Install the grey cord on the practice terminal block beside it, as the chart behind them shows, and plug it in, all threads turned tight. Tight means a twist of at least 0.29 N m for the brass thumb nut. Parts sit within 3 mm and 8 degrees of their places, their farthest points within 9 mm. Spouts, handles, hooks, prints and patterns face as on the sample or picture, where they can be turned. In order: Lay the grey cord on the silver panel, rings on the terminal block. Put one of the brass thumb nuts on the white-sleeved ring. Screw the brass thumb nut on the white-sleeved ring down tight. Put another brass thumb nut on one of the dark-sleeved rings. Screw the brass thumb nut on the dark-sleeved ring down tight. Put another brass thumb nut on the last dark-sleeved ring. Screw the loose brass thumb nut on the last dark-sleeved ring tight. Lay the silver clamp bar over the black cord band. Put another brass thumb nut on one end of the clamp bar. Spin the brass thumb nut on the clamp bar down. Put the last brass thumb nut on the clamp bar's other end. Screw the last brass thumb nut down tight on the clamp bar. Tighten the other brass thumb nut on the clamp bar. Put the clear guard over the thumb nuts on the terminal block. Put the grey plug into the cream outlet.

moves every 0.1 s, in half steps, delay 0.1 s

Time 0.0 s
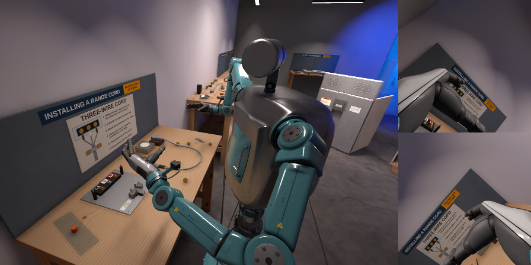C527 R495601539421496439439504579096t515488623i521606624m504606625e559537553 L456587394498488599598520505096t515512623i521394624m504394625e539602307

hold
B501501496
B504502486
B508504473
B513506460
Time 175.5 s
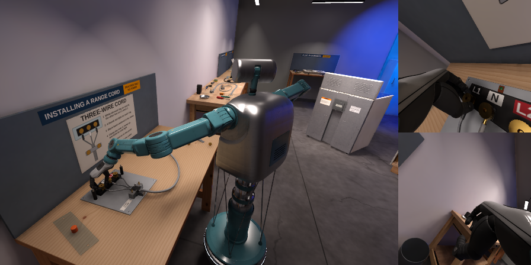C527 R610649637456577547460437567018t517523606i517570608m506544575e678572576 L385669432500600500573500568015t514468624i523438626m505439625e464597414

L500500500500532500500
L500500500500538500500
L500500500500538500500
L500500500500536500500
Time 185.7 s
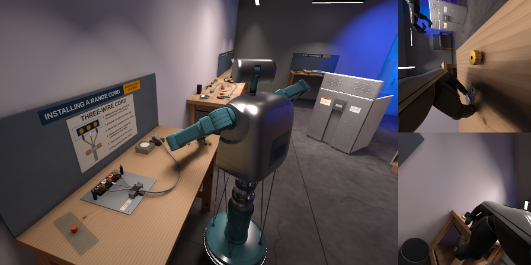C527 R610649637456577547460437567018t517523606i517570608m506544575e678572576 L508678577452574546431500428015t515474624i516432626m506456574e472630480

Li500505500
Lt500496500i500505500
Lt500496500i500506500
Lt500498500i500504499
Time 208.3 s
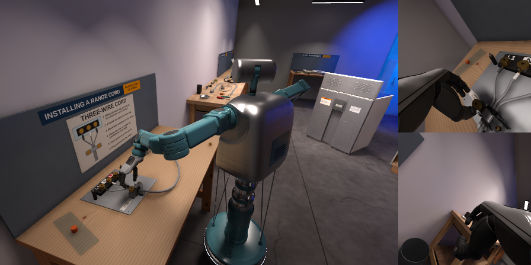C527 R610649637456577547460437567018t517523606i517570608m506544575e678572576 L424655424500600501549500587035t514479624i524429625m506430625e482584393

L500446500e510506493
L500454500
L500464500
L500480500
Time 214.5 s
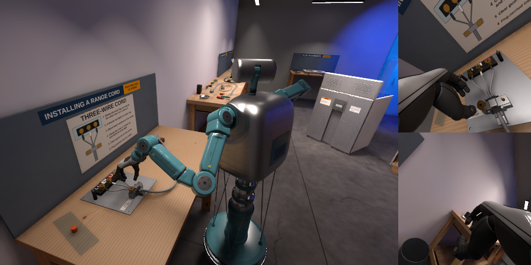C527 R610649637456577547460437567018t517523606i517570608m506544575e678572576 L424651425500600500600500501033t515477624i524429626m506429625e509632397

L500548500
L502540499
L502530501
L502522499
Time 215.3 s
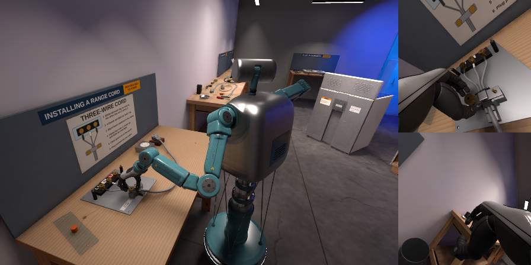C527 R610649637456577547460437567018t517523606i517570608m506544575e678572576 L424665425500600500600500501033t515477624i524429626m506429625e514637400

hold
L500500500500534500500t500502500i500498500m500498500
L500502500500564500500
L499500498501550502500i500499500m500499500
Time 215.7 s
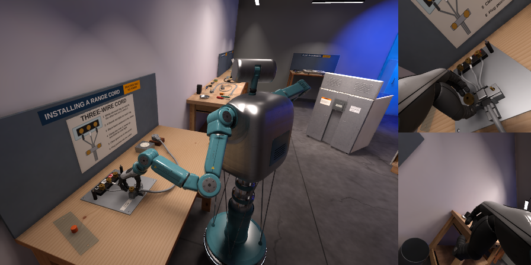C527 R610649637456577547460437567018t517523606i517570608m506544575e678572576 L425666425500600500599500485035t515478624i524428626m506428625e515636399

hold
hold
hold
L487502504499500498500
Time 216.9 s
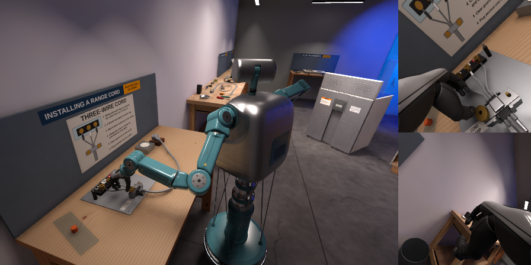C527 R610649637456577547460437567018t517523606i517570608m506544575e678572576 L413665426500600500596500471035t514478624i524428626m506428625e504630397

L530500533
L543502511
L542504488t500503501
L527506471t499506501
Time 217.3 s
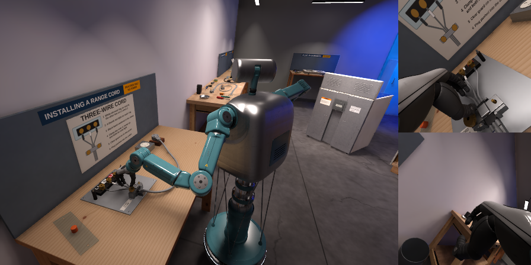C527 R610649637456577547460437567018t517523606i517570608m506544575e678572576 L418665431499600500596501471031t517473623i524428626m506428625e506632398

L510506462t496508501
L493504460t494507501
L483502461t490505501
L466500477t490499500
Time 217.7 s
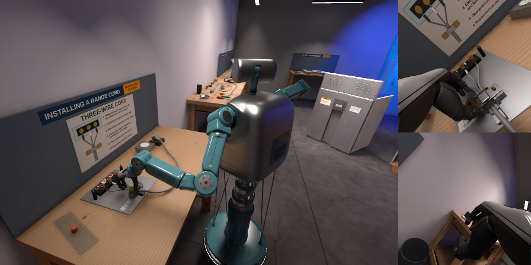C527 R610649637456577547461437567018t517523606i517570608m506544575e678572576 L420666425500600500596500471042t519484625i524428626m506428625e511632396

L460498497t494496499
L465498523t501496499
L478498540
L505498540t504498500e494500502
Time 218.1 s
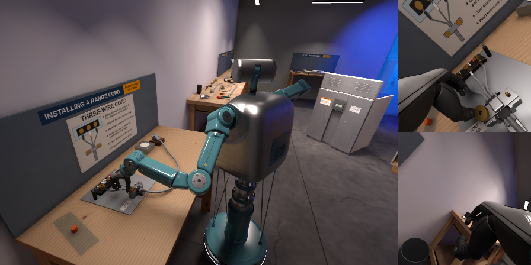C527 R610649637456577547460437567018t517523606i517570608m506544575e678572576 L413666426500600500596500471037t512480624i524428626m506428625e504630397

L530500533
L545502510
L543504490
L527506471t500506501
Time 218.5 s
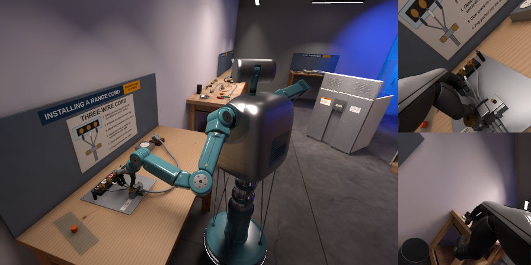C527 R610649637456577547460437567018t517523606i517570608m506544575e678572576 L419665431500600500596500470031t517474624i524428626m506428625e506631397

L510506462t498507501
L493504460t495507501
L481502462t491505500
L466500477t490499500
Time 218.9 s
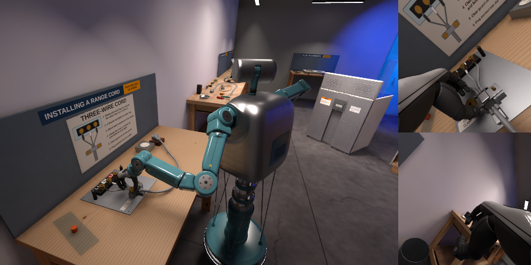C527 R610649637456577547461437567018t517523606i517570608m506544575e678572576 L420666425500600500596500471042t520484625i524428626m506428625e511631396

L459498495t493496499
L465498523t499496500
L478498540t502497500
L506498542t503497500
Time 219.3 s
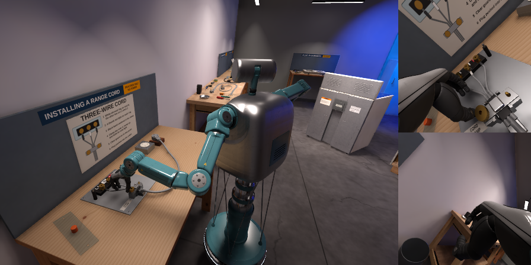C527 R610649637456577547460437567018t517523606i517570608m506544575e678572576 L413666426500600500596500471038t512481625i524428626m506428625e504629396

L530500533t503498500
L545502510t503500500
L542504488
L527506471t501506501
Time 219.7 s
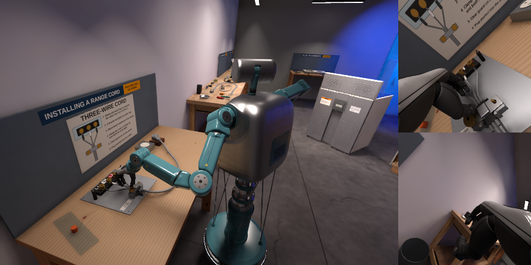C527 R610649637456577547460437567018t517523606i517570608m506544575e678572576 L419665431500600500596500471030t517473624i524428626m506428625e506631397

L508506462t498507501
L493504460t495507500
L483502461t491505500
L467500474t490500499
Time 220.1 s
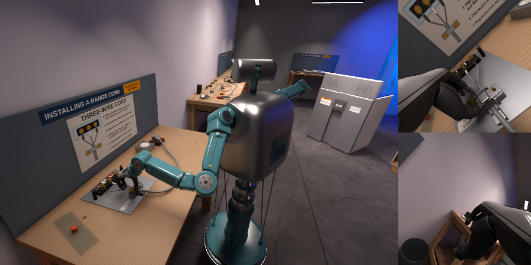C527 R610649637456577547461437567018t517523606i517570608m506544575e678572576 L420666425500600500596500471042t522484625i524428626m506428625e511631396

L459498495t492496499
L463498523t497496500
L478498540t501496500
L505498540
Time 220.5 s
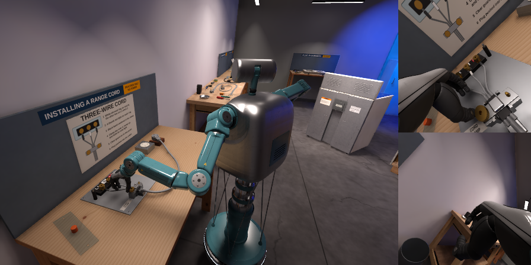C527 R610649637456577547460437567018t517523606i517570608m506544575e678572576 L413666426500600500596500471038t511481624i524428626m506428625e504629396

L530500533t504498500
L545502510
L542504488t503503501
L527506471t501506501
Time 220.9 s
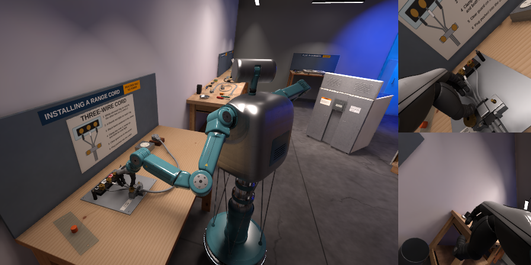C527 R610649637456577547460437567018t517523606i517570608m506544575e678572576 L419666431500600500596500471030t517473623i524428626m506428625e506631397

L508506462t498508501
L493504460t495507501
L483502461t491505501
L467500474t490500500
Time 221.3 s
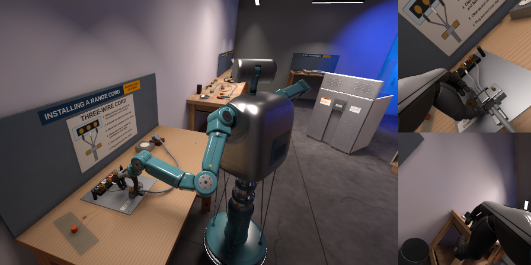C527 R610649637456577547461437567018t517523606i517570608m506544575e678572576 L420666425500600500596500471042t522485625i524428626m506428625e511631396

L459498495t492496499
L463498523t497496499
L478498540t501496500
L506498542t503497500e494500502
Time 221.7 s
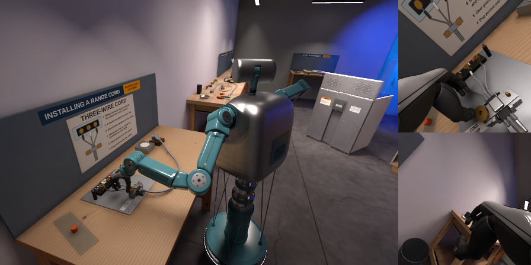C527 R610649637456577547460437567018t517523606i517570608m506544575e678572576 L413666426500600500596500471038t512481624i524428626m506428625e504629396

L532500532
L545502510t503500500
L542504488
L527506471t500506501
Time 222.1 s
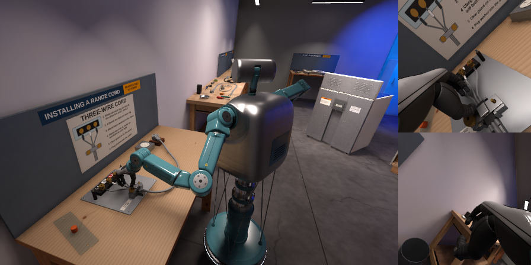C527 R610649637456577547460437567018t517523606i517570608m506544575e678572576 L419666431499600500596501471031t517474624i524428626m506428625e506630396

L508506462t497507501
L493504460t495507501
L482502459t491505501
L467500474t489499500
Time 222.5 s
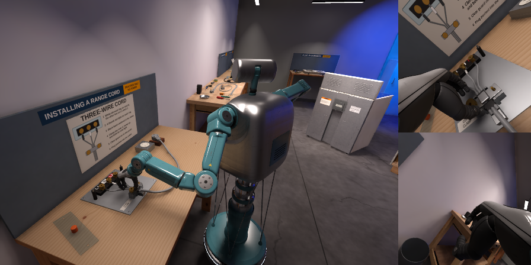C527 R610649637456577547461437567018t517523606i517570608m506544575e678572576 L420666425500600500596500471041t521484625i524428626m506428625e511630395

L462498490t492496499
L486498489t499496499
L518500482t502497500
L538502489t503498500
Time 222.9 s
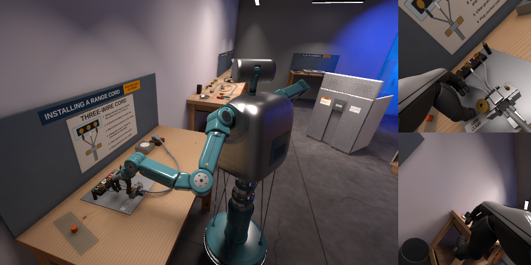C527 R610649637456577547460437567018t517523606i517570608m506544575e678572576 L416666421500600500596500471037t512480624i524428626m506428625e507629395

L543502506
L535500521
L522496525
L511496516
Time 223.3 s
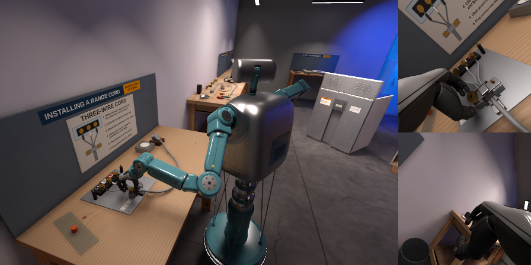C527 R610649637456577547460437567018t517523606i517570608m506544575e678572576 L424666423500600500596500471036t515479625i524428626m506428625e514630394

L504498505
hold
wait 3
L500496500
L500492500
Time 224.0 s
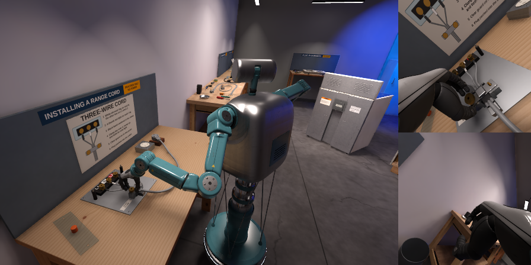C527 R610649637456577547460437567018t517523606i517570608m506544575e678572576 L425666424500600500596500471036t515479625i524428626m506428625e515631394

L501488502
L501480504500502500500
L508474512500506500500
L519470528500512500500
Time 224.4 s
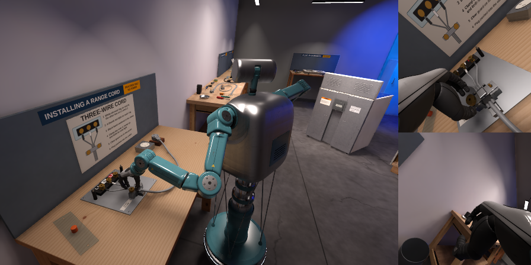C527 R610649637456577547460437567018t517523606i517570608m506544575e678572576 L425663425500600500595500470036t515479625i524428626m506428625e514630394

L530474547500518500500
L542482567500526500500
L546490580500530500500
L539496584502532499500
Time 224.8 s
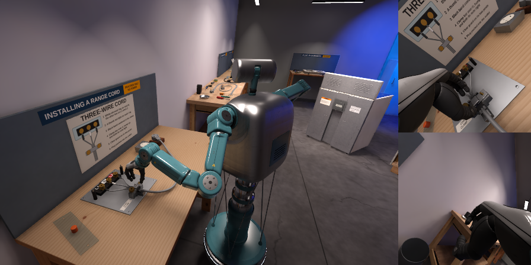C527 R610649637456577547460437567018t517523606i517570608m506544575e678572576 L431658434500600500591500458036t515479625i524428626m506428625e515629393

L531498585502534499500
L525500586501536498500
L520500592499534498500
L518500597500534500500
